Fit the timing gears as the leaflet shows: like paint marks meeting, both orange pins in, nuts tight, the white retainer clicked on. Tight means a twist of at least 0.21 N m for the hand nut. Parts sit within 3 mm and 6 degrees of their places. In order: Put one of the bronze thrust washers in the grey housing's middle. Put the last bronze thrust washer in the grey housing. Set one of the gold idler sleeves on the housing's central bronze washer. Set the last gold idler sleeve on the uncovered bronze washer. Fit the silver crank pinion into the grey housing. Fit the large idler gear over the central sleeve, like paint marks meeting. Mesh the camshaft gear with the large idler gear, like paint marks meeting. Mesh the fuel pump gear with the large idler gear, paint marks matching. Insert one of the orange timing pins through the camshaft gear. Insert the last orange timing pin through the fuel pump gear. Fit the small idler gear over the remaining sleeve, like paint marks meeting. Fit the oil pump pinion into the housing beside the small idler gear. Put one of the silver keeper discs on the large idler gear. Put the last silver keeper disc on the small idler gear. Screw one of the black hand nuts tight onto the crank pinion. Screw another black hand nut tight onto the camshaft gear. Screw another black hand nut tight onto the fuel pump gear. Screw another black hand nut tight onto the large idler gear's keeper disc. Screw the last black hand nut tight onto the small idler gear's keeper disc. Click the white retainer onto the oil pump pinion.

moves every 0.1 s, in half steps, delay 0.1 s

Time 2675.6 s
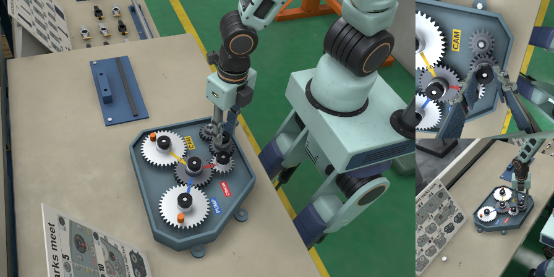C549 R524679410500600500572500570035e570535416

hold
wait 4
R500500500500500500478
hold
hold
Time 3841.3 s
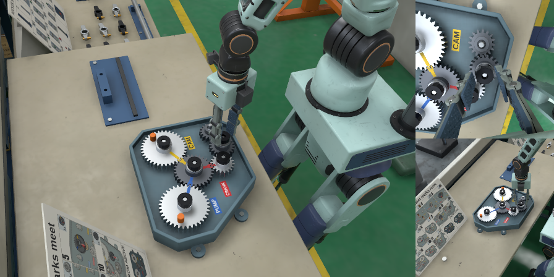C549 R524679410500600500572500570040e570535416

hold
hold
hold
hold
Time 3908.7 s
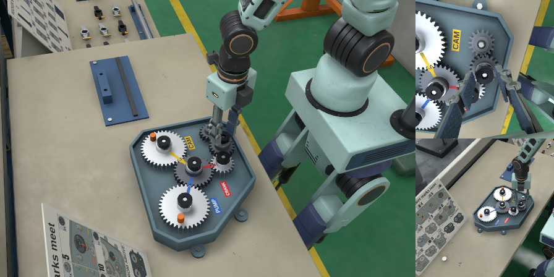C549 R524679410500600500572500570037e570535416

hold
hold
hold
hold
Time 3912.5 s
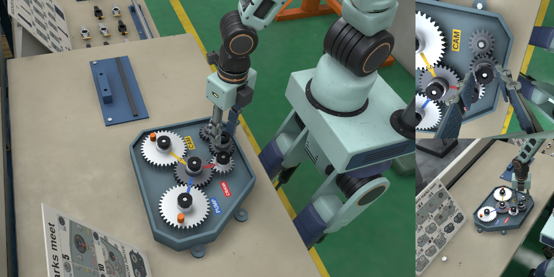C549 R524679410500600500572500570040e570535416

hold
hold
hold
hold
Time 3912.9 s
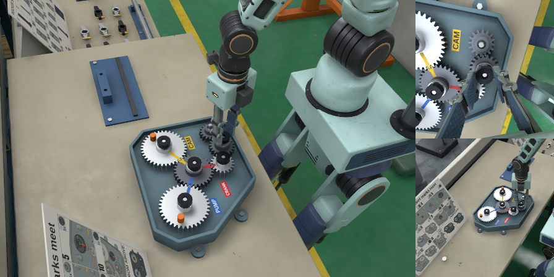C549 R524679410500600500572500570032e570535416

hold
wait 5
R500500500500500500515
R500500500500500500509
hold
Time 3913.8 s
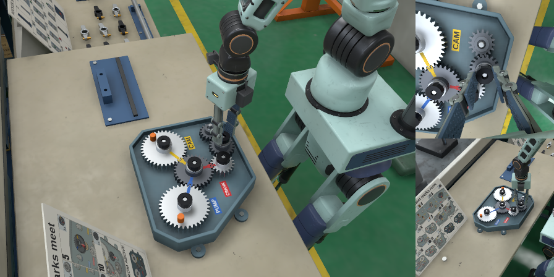C549 R524679410500600500572500570032e570535416

hold
hold
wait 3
R500500500500500500478
hold
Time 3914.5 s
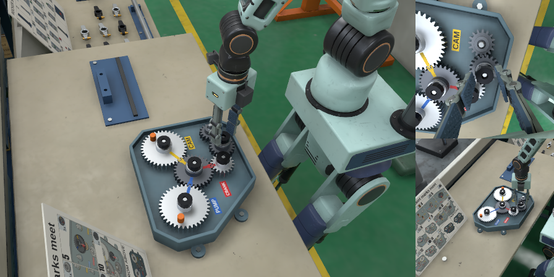C549 R524679410500600500572500570040e570535416

hold
hold
hold
hold
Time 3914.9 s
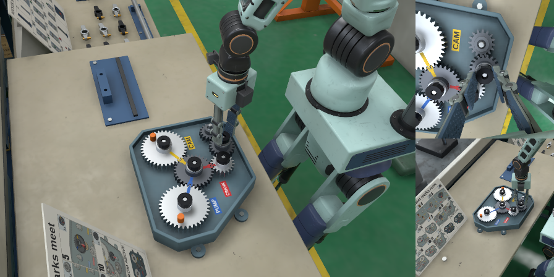C549 R524679410500600500572500570031e570535416

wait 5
R500500500500500500514
R500500500500500500509
hold
hold
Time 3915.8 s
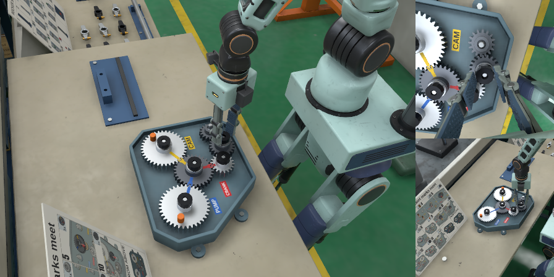C549 R524679410500600500572500570040e570535416

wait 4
R500500500500500500478
hold
hold
hold
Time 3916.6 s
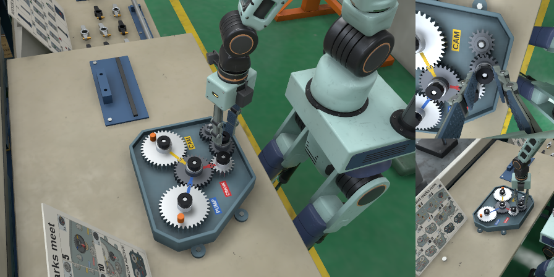C549 R524679410500600500572500570032e570535416

hold
hold
hold
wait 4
R500500500500500500514
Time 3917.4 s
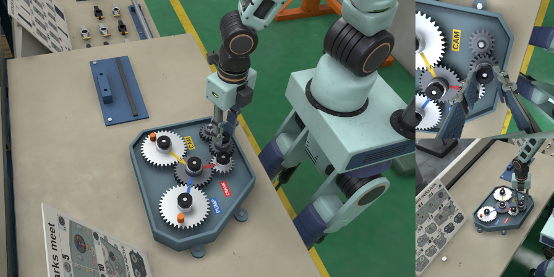C549 R524679410500600500572500570031e570535416

R500500500500500500509
hold
hold
hold
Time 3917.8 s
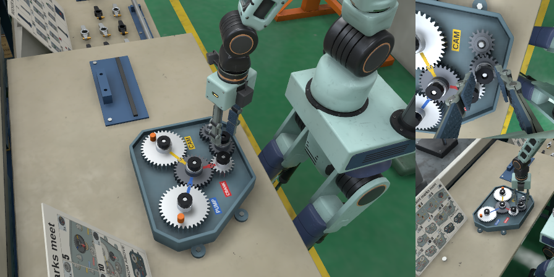C549 R524679410500600500572500570040e570535416

hold
hold
hold
R500500500500500500478
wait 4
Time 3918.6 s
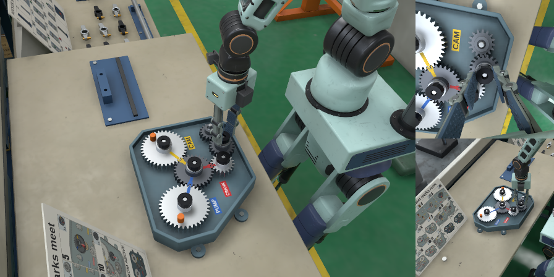C549 R524679410500600500572500570032e570535416

hold
hold
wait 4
R500500500500500500515
R500500500500500500509
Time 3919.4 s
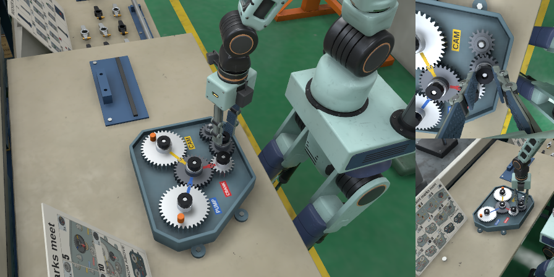C549 R524679410500600500572500570031e570535416

hold
hold
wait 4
R500500500500500500478
hold
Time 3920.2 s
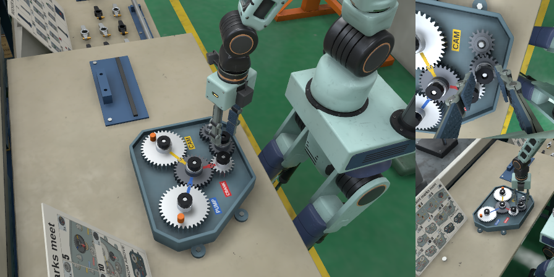C549 R524679410500600500572500570040e570535416

hold
hold
hold
hold
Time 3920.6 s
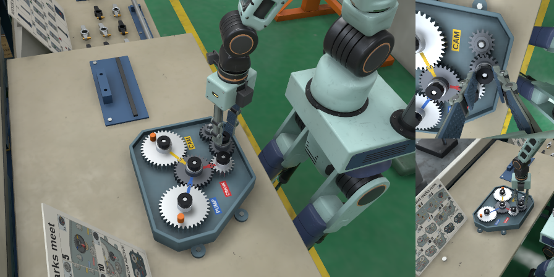C549 R524679410500600500572500570032e570535416

hold
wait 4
R500500500500500500514
R500500500500500500509
hold
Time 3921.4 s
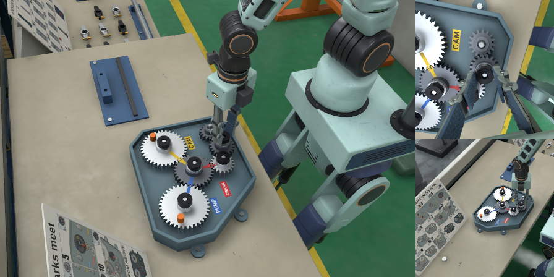C549 R524679410500600500572500570036e570535416

hold
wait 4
R500500500500500500478
hold
hold
